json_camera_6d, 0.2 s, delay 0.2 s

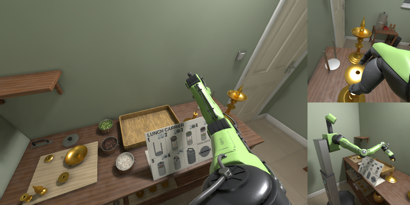R 314 -41 823, -1 43 90, 100 -2 2, 39, tips 15 10 125, 14 82 125, 7 45 63, -10 43 56. Base. Head -33 40. Camera 802, 0 -77 -64
{"arm": {"position": [0.314, -0.041, 0.823], "rotation": [-0.030, -0.904, 0.427, 1.000, -0.023, 0.022], "gripper": 0.039, "thumb": [0.015, 0.010, 0.125], "index": [0.014, 0.082, 0.125], "middle": [0.007, 0.045, 0.063], "ring": [-0.010, 0.043, 0.056]}, "base": [0.000, 0.000, 0.000], "head": [-0.577, 0.699]}

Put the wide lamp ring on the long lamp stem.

{"arm": {"position": [0.326, -0.034, 0.827], "rotation": [-0.005, -0.904, 0.427, 1.000, -0.005, 0.001], "gripper": 0.023, "thumb": [0.018, 0.043, 0.118], "index": [0.019, 0.050, 0.119], "middle": [0.007, 0.045, 0.063], "ring": [-0.010, 0.043, 0.056]}, "base": [0.000, 0.000, 0.000], "head": [-0.576, 0.699]}
